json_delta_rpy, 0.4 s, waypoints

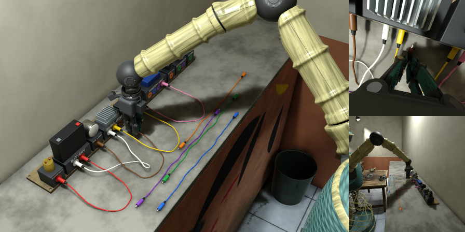R 812 -244 1066, 1 0 -100, -18 -98 0, 10. Base. Camera 286 649 2053, 28 -68 -67, -92 -39 0

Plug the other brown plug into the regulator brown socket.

{"arm": {"position": {"x": 13.7, "y": -3.1, "z": -0.1}, "grip": 0.05}, "base": {"forward": 0.1, "left": 0.0, "turn_left": 0.0}}
